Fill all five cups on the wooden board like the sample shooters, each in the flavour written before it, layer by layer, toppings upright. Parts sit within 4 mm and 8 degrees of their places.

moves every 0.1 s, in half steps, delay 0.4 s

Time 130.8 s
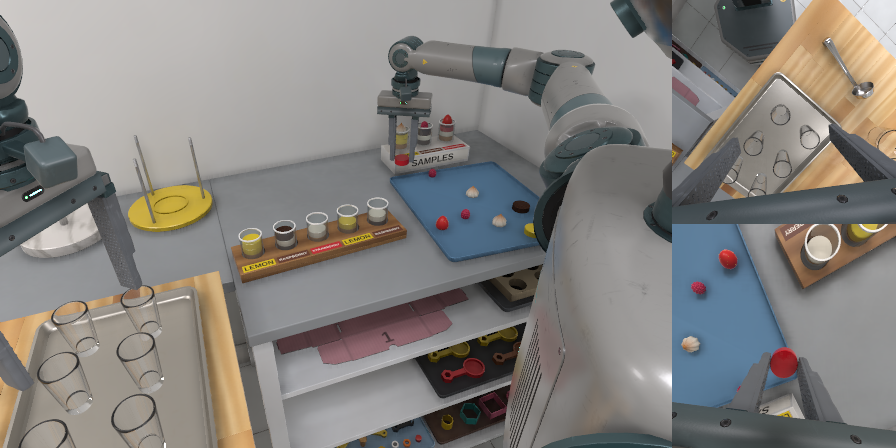C534 R538635517500600501404500527039e609570467 L434586327500600500463500407128e431540245

R402496399e429528512
R402496401e421530511
R400498401e416526510
R402498401e410528507
R402498401
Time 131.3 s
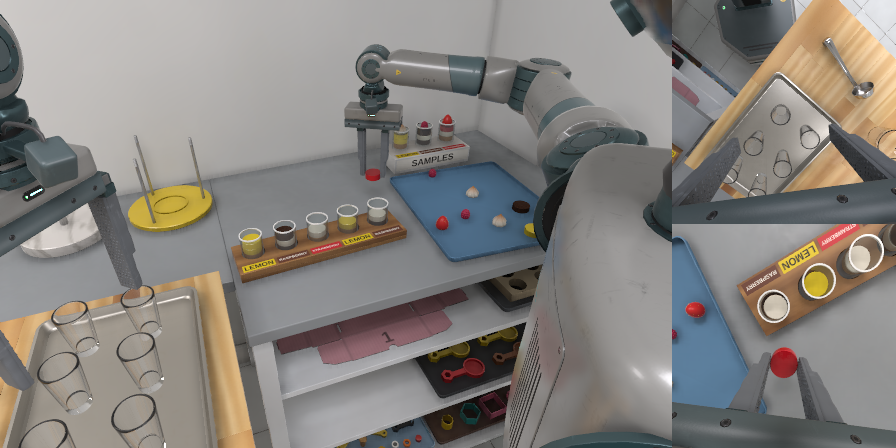C534 R518635496500600500404500527039e600574469 L434586327500600500463500407128e431539245

R405496404
R414502413
R429508429
R453514449
R475518470
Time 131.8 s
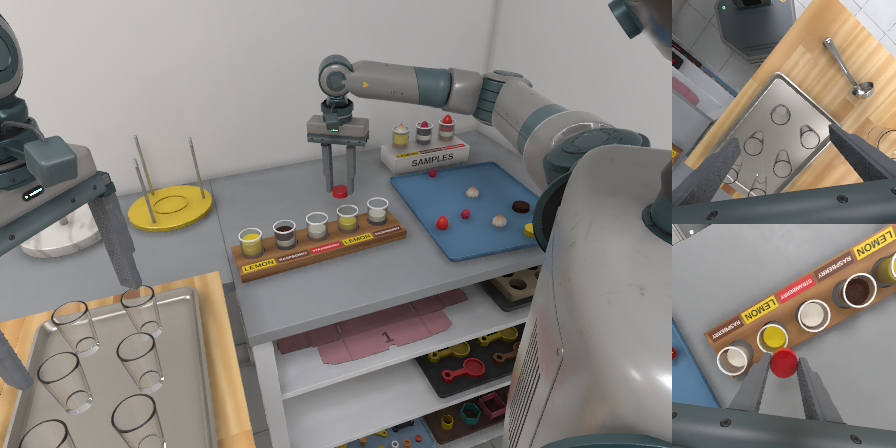C534 R497635476500600500404500527039e583580471 L434586327500600500463500407128e431539245

R491514485
hold
hold
hold
hold
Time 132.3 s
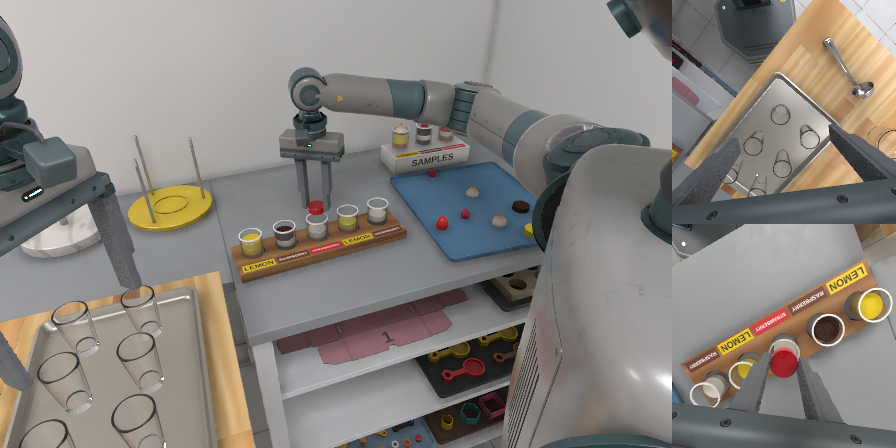C534 R485638464500600500404500527039e569585470 L434586327500600500463500407128e431539245

R501502496
R501510496
R501518494
R501522496
R501520496
R500514498
hold
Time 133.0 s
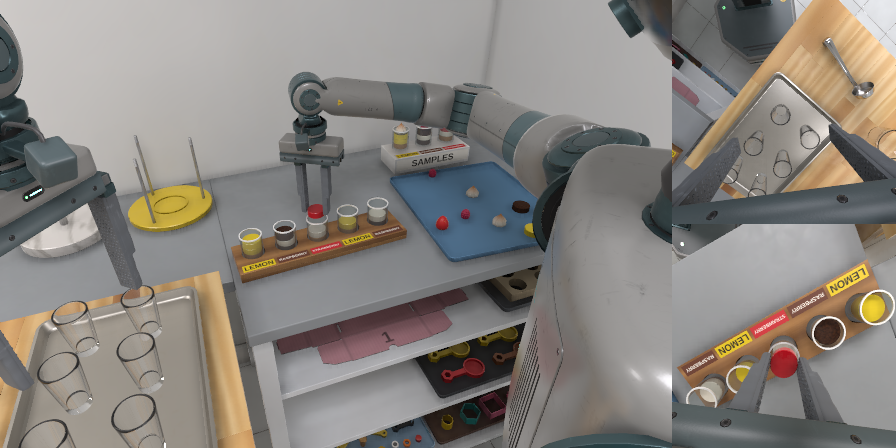C534 R485640464500600500404500527039e569585470 L434586327500600500463500407128e431539245

R502500498500500500515
R502498498
hold
hold
hold
